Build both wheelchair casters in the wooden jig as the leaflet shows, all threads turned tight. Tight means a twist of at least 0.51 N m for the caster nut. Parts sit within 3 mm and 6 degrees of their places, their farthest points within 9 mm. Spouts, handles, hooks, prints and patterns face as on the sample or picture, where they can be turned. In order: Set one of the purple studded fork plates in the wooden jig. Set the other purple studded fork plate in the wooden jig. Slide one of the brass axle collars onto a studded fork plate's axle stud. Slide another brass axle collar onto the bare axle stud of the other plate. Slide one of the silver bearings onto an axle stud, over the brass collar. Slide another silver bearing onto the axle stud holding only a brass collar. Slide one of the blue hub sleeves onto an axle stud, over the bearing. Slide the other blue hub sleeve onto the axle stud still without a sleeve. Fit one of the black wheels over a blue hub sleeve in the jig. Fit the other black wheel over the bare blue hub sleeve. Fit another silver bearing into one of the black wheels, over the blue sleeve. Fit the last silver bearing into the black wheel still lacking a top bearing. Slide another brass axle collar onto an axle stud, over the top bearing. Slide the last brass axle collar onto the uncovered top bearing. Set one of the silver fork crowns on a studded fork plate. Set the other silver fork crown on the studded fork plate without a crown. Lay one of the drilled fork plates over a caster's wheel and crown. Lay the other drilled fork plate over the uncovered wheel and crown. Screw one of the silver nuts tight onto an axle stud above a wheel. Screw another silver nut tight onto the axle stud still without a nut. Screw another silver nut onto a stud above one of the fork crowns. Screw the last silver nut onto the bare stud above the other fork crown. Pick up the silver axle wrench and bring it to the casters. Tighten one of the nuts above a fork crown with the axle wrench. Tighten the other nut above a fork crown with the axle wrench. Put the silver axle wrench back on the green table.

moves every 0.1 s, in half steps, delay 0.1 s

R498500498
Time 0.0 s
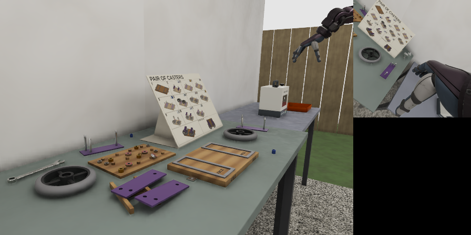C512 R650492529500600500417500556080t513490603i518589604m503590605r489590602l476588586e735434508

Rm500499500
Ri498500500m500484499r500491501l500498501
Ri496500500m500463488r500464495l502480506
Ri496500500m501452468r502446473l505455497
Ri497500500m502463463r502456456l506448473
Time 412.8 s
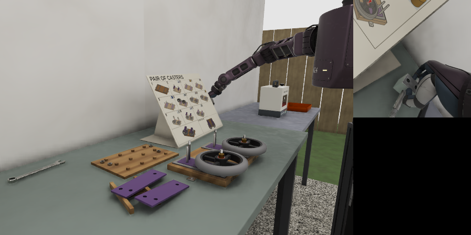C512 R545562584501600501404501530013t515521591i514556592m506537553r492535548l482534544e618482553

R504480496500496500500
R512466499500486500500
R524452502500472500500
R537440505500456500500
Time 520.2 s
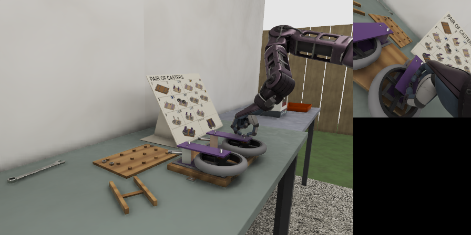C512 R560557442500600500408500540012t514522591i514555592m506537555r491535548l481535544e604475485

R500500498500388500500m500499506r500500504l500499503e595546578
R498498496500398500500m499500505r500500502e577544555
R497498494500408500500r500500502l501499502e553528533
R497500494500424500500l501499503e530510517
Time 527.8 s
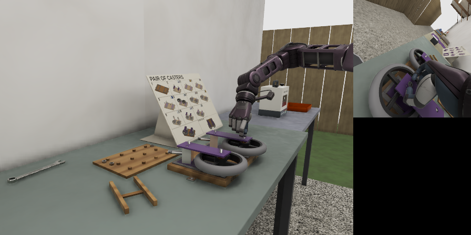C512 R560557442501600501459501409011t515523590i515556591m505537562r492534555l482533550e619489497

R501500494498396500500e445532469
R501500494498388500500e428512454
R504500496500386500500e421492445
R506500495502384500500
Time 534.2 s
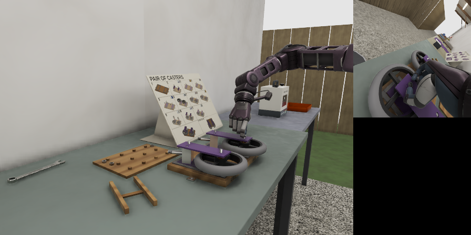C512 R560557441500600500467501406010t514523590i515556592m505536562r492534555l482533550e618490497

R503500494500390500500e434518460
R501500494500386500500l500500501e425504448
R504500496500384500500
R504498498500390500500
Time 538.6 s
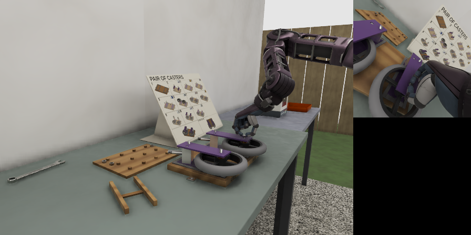C512 R560557442500600500425500566003t514527590i515547593m506537553r492535547l482536543e598478481

Rt500501500i500499500r500501500e497484492
Rt500498500i500502500r500499500
R502498496500492500500t499495501i499504500r500499500
R500498496500454500500t500494501i499510499m500500502r500499501l500500501
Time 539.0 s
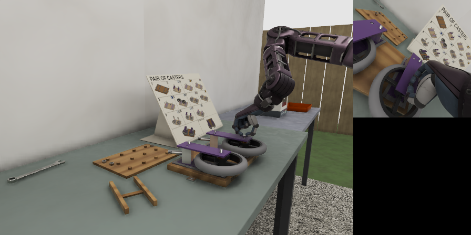C512 R560557442500600500424500565004t514526590i515548593m506537553r492535547l482536543e598476480

R498500498500412498500t500498500i499508499m500500505r500499503l500499503
R500500498500390498500i500505499r499501505e587524575
R500498498500388500500i500501500m500500505r500499505l501498505e593546574
R498498498500396502500i500499500m500500504l500499502e582546559
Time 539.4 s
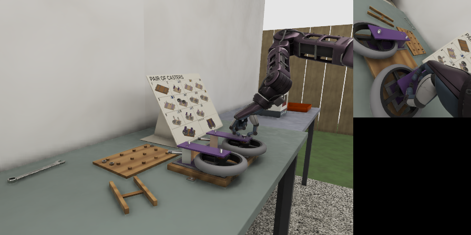C512 R560557442502600500401502510012t514523590i514557592m506537557r492535551l482535545e608477489

R498500498500408502500m500499504r500499503e553528533
R498500496498424500500l500500501e530510517
R498498496498436500500r500500502l501499503e510496503
R500500496500444502500l500500501e502494500
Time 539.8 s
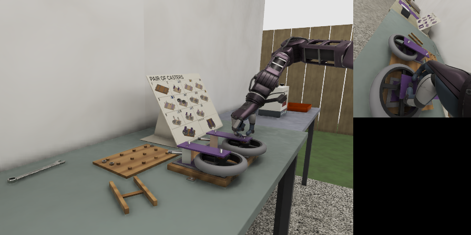C512 R560557442501600500413501451010t514523590i514556592m506536562r492534554l482533548e620483497

R500498496500450502500r500500501l500500501e500504500
R500500498500450500500l500500501e500520504
R500500498500448500500
R502500496500442500500
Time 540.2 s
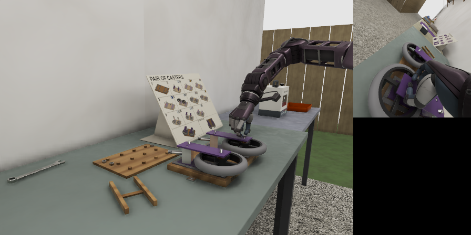C512 R559557442500600501440501420010t514523590i514556592m506536562r492534555l482533550e620486497

R501500494500432500500
R501500494500416500500
R501500494500402500500
R503500494500392500500e432516460
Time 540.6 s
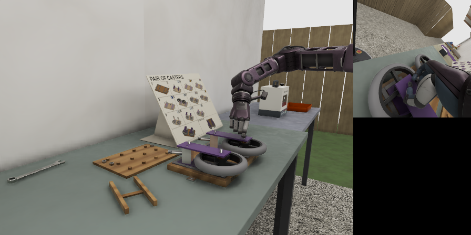C512 R559557441500600501493501400010t514523590i514556592m506536562r492534555l482533550e613494495

R504500496500386500500e421498447
R504498496500382500500
R504500496502390500500
R504500498502428500500e445444443
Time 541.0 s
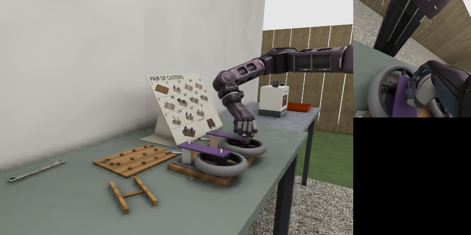C512 R560557440500600499560499420010t514523590i514556592m506536562r492534555l482533550e602494486

hold
R502498502
hold
hold
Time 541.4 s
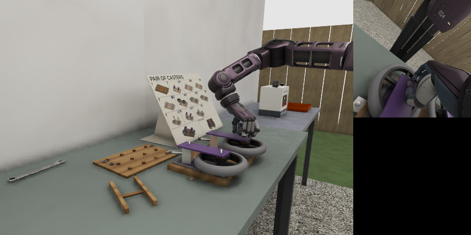C512 R560557441500600500576500434010t514523590i514556592m506536562r492534555l482533550e595487479

hold
Rt501505500i501495500
R504498498
R504500498i501495500
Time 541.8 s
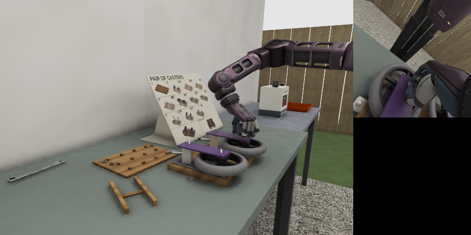C512 R560557441500600500575500434007t514525590i515554592m506536562r492534555l482533550e595488479

Ri500495500
Rt500497500i500495500
Ri500495500
Rt500498500i500499499
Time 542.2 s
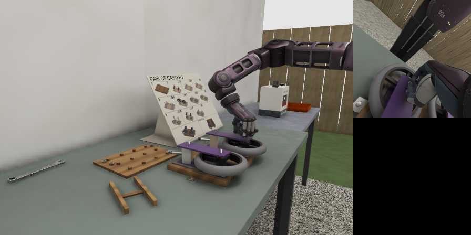C512 R561557441500600500575500434004t514525590i515547592m506536562r492534555l482533550e595487479

R502500498500506500500t500503499i500498498r500500499l500500499
R500500498500546500500t501505498i501497497m500500498r500500498l500500498
R498500498500588500500m500500497r500500497
R498500500500610502500i501496499l501500498
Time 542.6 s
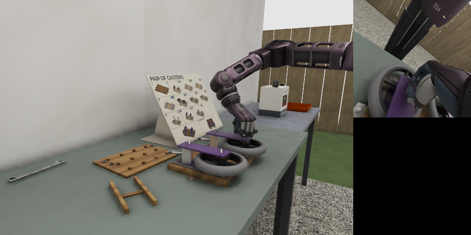C512 R560557441500600501552500414003t515526590i516547591m506536560r492534554l482533548e600488485

R500500500500614502500t500503499m500500497r500500498l501500498
R500500500500614500500t501504499i501495498r500500498e573488550
R500500500500608500500i501494497m500500498l500500498
R502500500500594500500t501505498m500500498r500500498e544476522
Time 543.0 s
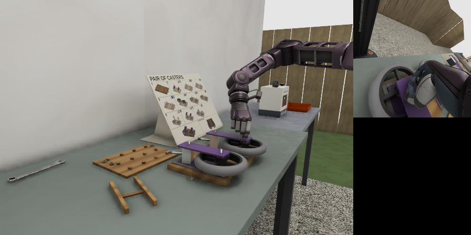C512 R560557441500600501484501401003t514526590i516548592m506536558r492533552l482533547e611486493

R502500500500576502500t501506498i501493496m500500497r500500498l500500498e531478513
R502500498498562502500e519482506
R504500498498554502500e512484503
R504500496500550500500m500501498r500501498l500501499e515506509
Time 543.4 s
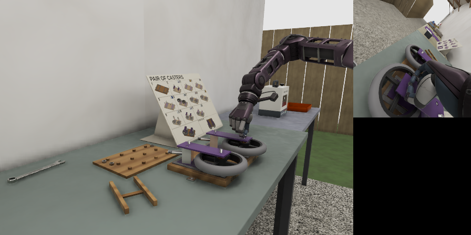C512 R559557442500600501433500426003t514526590i516548592m506536555r492533549l482533545e618480496

R504502496500548500500e519534514
R504502498500552500500
R502502498500558500500
R502502498502570502500
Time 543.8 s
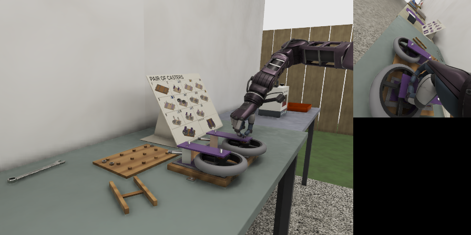C512 R560557442501600500413501450003t513527590i516547592m506537553r492534548l482534544e621485498

R502502500502582502500t503506498r499501499l500501499
R502502500500598502500e460532481
R504502498500608502500e430508462
R503502494500612500500e400460435
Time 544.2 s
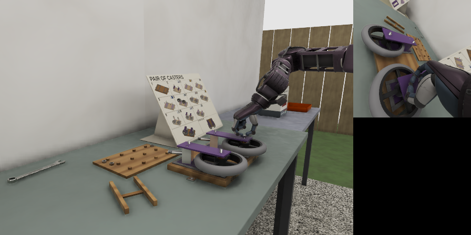C512 R560557442501600500400501509003t514527590i516548592m506537553r491535547l482535543e618493497

R503502494502608500500e383400400
R502500498504574502500e416408415
R502498498504532502500
hold
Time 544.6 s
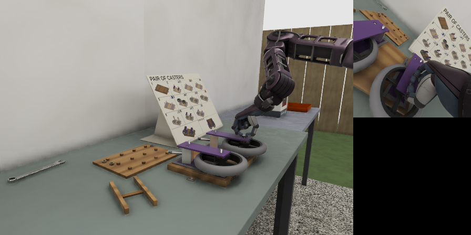C512 R560557442500600500424500565003t514527590i516548592m506537553r491535547l482535543e599479482

hold
hold
Rt500502499i500495497r500501500e498490496
Rt500501500i500499500r500501500
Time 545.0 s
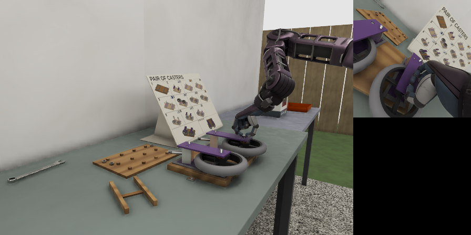C512 R560557442500600500424500566003t515527590i516548592m506537553r491535547l482535543e598478481

Rt500498500i500502500r500499500e495488490
R502498498502492500500t500496501i500504500r500499500
R500498498500454500500t500494501i500508500m500500502r500499501l500500501
R498500498500412500500t500497500i499507499m500500505r500498502l501498502e561502555
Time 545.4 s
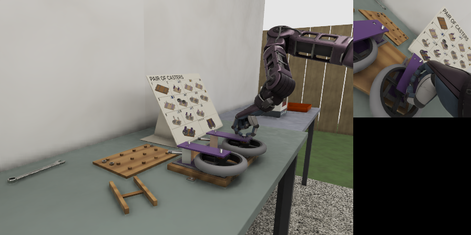C512 R560557442500600501421500561007t515525590i516551592m506537553r491535547l482535543e598476480

R500500498500392500500i499504500r500499505l501498505e585526575
R500498498500388500500i499501500m500500505l500499503e593548574
R498498498500396500500m500500504r500500503l500500502e582544559
R498500498500408500500m500499504r500500502l500500501e555526535
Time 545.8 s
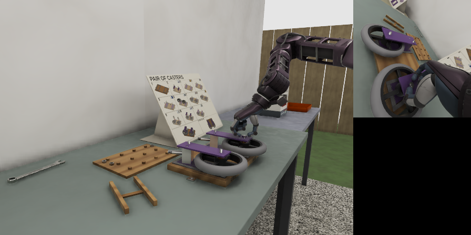C512 R560557442501600501400501492011t515523590i515556592m506537559r491533552l482533547e613480493

R498500496498422502500l500500501e529508515
R498498496498436502500r500500502l500500501e512494505
R498498498500444502500l500500501e502492500
R498498498500448500500r500500502l501500501e498502500
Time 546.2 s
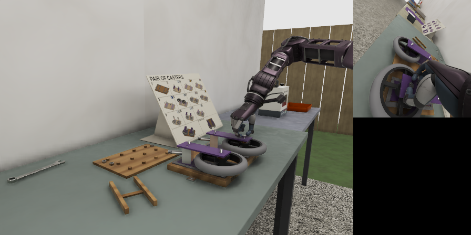C512 R560557442500600501421501439011t515523590i515556592m506536562r492533554l482533548e620482497

R500500496500450500500l501500501e496518500
R502500496500450500500l500500501
R502500496500442500500l500500501
R502498496500432500500
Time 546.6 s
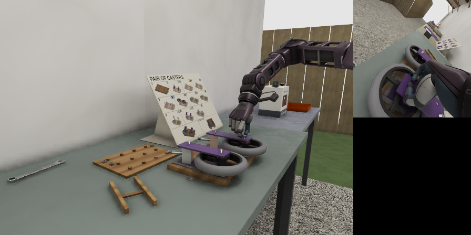C512 R559557442500600501444501417011t515523590i515556592m506536562r492533555l482533549e619485497

R503500494500416500500
R503500494500400500500
R501500494500390500500e432520460
R502500496500386500500e423500449
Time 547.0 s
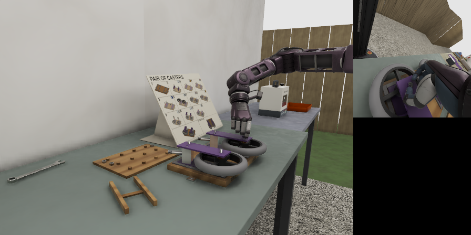C512 R560557441500600500503500400011t515523590i515556592m506536562r492533555l482533550e613494495

R504500496502382500500
R506500495502390500500
R504500498502430500500e445450445
R500496500502472500500
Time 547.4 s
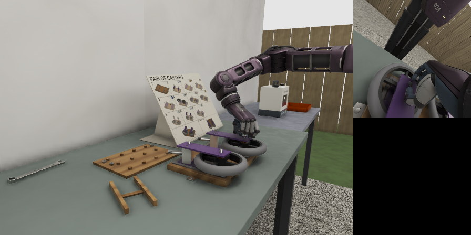C512 R560558440500600500572500431011t515523590i515556592m506536562r492533555l482533550e598493483

R502498502
R502500502
hold
hold
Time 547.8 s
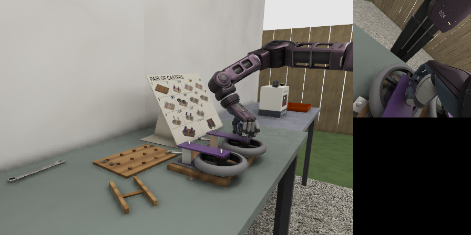C512 R560557441500600500576500435011t515523590i515556592m506536562r492533555l482533550e595488480

hold
R502500496
R502500496
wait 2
R502498498t500504501i500495500
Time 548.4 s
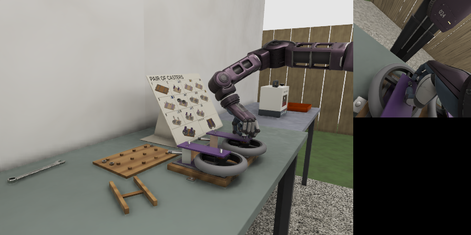C512 R560558440500600500576500434011t515523590i515556592m506536562r492533555l482533550e595488479

R502496500
Ri501495500
R502500500t500503500i501495500
Rt500498500i501495500
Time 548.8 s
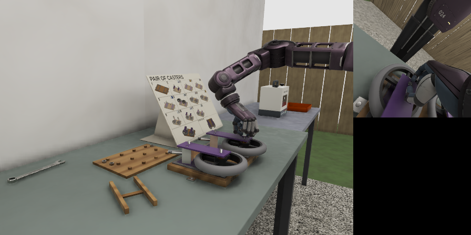C512 R560557441500600500576500434004t515526591i515550592m506536562r492533555l482533550e595488480

Ri500495500
Rt500499499i500499499
R502500498500508500500t500503498i500497498
R500500498500546500500t500505498i501496497m500500498r500500498l500500498e524492524
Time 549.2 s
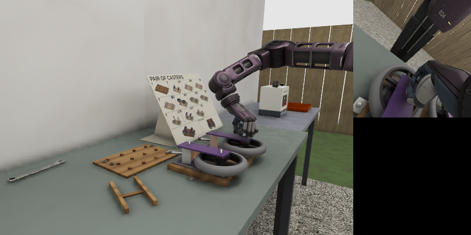C512 R561557441500600500575500434004t515525591i516547592m506536562r492533555l482533550e595488480

R498500498500588500500m500500497
R498500500500610500500r500500497
R498500500500616500500t501505498i501495497m500500497l501501498
R500500500500614500500i501494497m500500497r500500498e575490552
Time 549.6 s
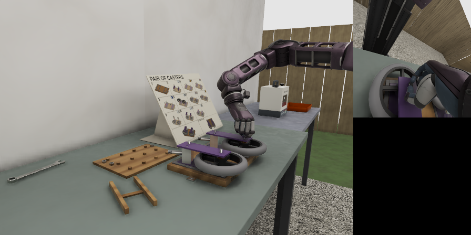C512 R560557441500600501514501401003t514526590i516548592m506536559r492533553l482533547e607486490

R500500500498606502500t501506498i501493497r500500498l501501498
R500500500498592502500i501493496m500500497r500500498l500500498e548482526
R502500500500578500500e533480515
R502500500500564500500m500500498r500500498l500500498e521482508
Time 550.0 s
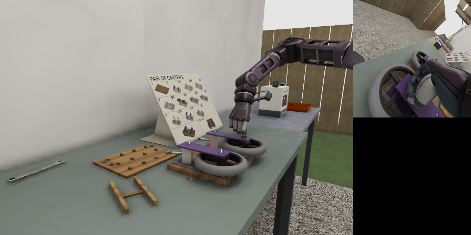C512 R560557441500600501455501411003t514526590i516548592m506536556r492533551l482534545e616483495

R502500500500554500500e514484505
R504500498500550500500m500501498r500501498e515504509
R504500498500550500500e521532514
R504500498500552500500
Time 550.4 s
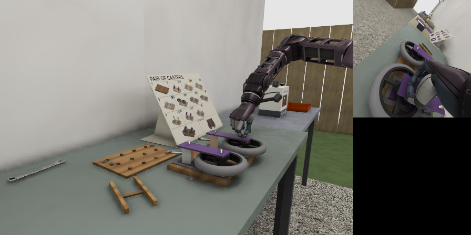C512 R560557442501600500424501435003t514527590i515548592m506537554r492534549l482534544e619481497

R502500498500558500500
R502500500500568502500
R502500500502580502500
R504500500502598500500e460534483
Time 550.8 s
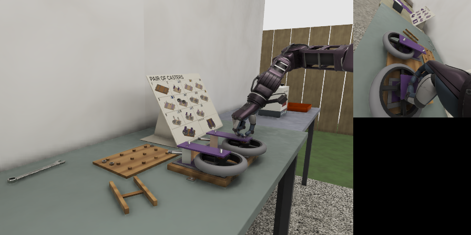C512 R560557442501600500404500473003t514527590i515548592m506537553r492534548l482534544e622490499

R504500498500610500500e433512466
R503500494500612500500
R503500494502606500500e385398406
R502500496504572502500e412392416
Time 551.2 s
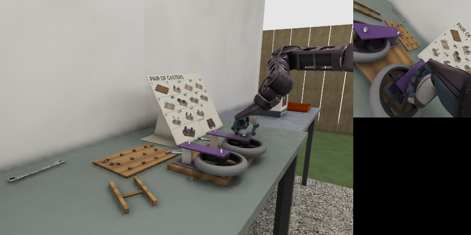C512 R560557442501600498412502547003t514527590i515549592m506537553r492534548l482534544e610492492

R502498502506532501500
hold
hold
hold
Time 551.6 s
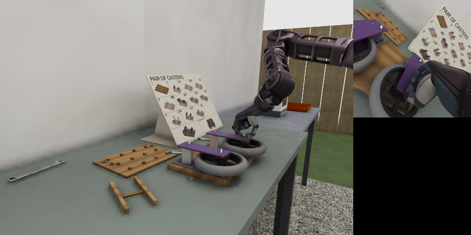C512 R560557442500600500424500565003t515527590i515548592m506537553r492534548l482534544e599479482

hold
R502498498t501503499i501495497e497490494
Rt500501500i500499500e495484490
Rt500498500i500502500
